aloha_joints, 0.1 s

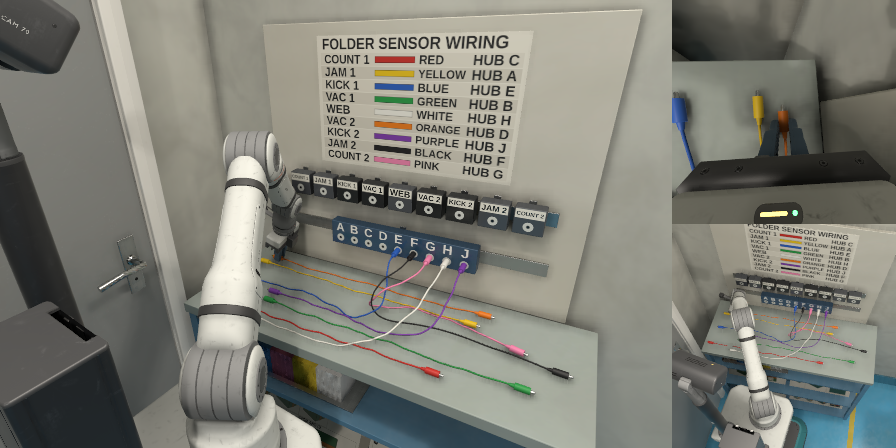R joints -32 44 88 26 31 -86, 606 401 21, 15 36 -92, 98 9 19, 13. Torso joints 464. Base. Camera -228 -434 671, 73 53 -43, 58 -82 -3
[-0.558, 0.764, 1.542, 0.454, 0.547, -1.495, 0.12, 0.464, 0.000, 0.000, 0.000]

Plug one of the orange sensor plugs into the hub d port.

[-0.572, 0.708, 1.592, 0.424, 0.540, -1.403, 0.00, 0.465, 0.000, 0.000, 0.000]
